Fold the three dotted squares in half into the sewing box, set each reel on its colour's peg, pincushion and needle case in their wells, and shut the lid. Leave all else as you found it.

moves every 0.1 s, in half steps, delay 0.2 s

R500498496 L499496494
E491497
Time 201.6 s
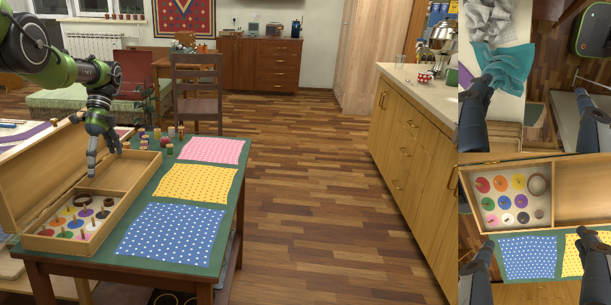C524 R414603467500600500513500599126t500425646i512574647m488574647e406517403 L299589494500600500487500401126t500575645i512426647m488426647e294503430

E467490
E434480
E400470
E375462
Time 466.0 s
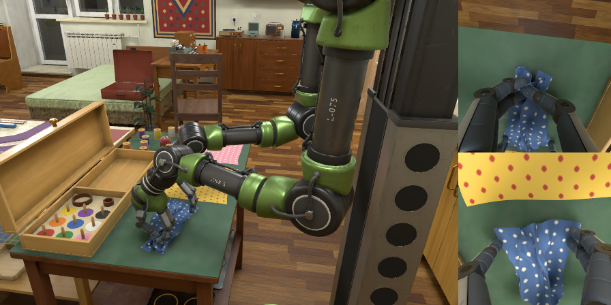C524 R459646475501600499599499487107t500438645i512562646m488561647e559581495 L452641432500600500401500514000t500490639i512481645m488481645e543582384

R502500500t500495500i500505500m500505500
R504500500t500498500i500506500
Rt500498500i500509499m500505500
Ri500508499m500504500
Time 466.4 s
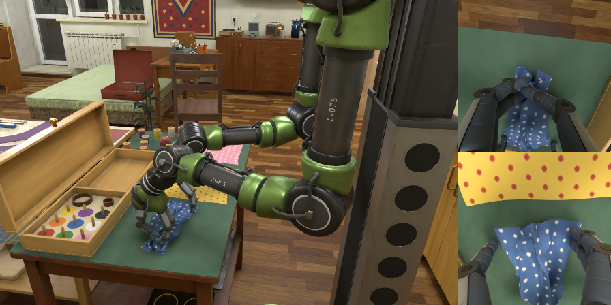C524 R458646475501600499599499487117t500431645i512564647m488565647e559581495 L452641432500600500401500514000t500490639i512481645m488481645e543582384

Ri500506499
R502498500i500501500
Rt500497500i500500501m500502500
Ri500499501
hold
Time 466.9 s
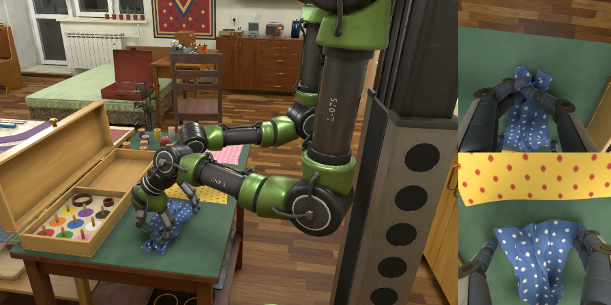C524 R459646475501600499599499487126t500427645i512573646m488571647e559581495 L452641432500600500401500514000t500490639i512481645m488481645e543582384

Ri500499500
Rt500499500i500501500m500502500
hold
R502500500t500499500
Rt500499500
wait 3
R502498500
hold
hold
R502492500t500502500i500498500m500498500
R504484500t500506503i500496502m500495502
R504474500500500502500t500504500i500497500m500497500
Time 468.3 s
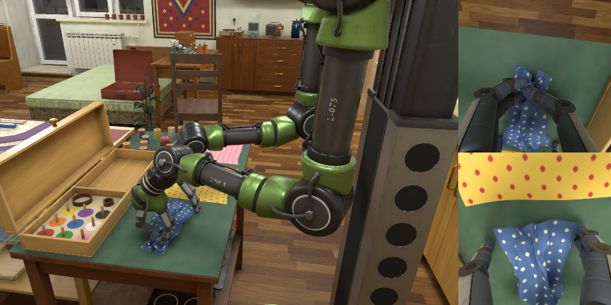C524 R459645475501600499599499487126t500425645i512573647m488573647e559581495 L452641432500600500401500514000t500490639i512481645m488481645e543582384

R504468500t500508503i500494502m500494502
R504464500t500518504i500486504m500487504
R504464500t500502499i500497499m500497499
R504468500
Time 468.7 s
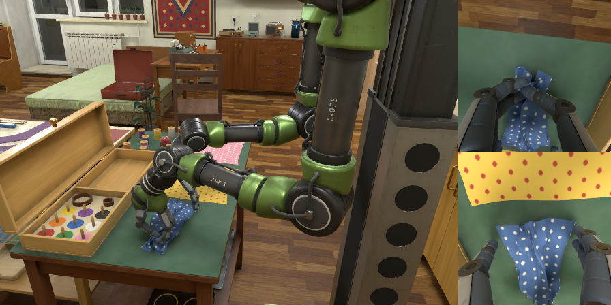C524 R459642475500600500599500487119t500432647i512568648m488568648e560581495 L452641432500600500401500514000t500490639i512481645m488481645e543582384

R504474498t500497496i500500497m500500497
R504482498t500500498i500500498
R504486500t500506499i500494499m500496499
R506490499i500496500m500496500
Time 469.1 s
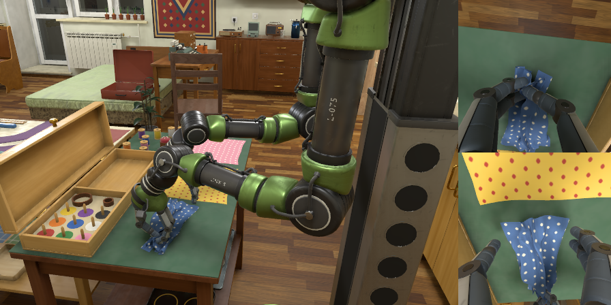C524 R460636475500600499599500487110t500436646i512563647m488563647e561581495 L452641432500600500401500514000t500490639i512481645m488481645e543582384

R508490499t500508500i500492500m500492500
R508492499t500505500m500495500
R508492499t500508500i500492500m500492500
R508494499t500505500
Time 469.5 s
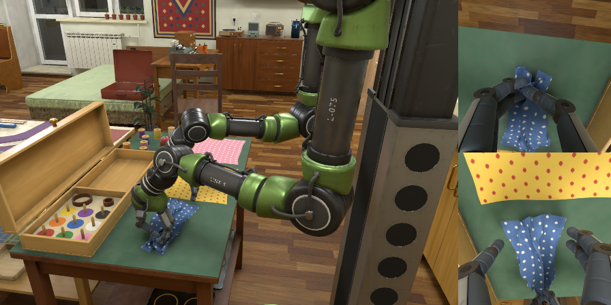C524 R461635475500600499599500487096t500443645i512556647m488556647e561581495 L452641432500600500401500514000t500490639i512481645m488481645e543582384

R510494499t500508500i500492500m500491500
R510494499t500505500i500495500m500495500
R510494499t500508500i500492500m500492500
R510492499t500505500i500496500m500496500
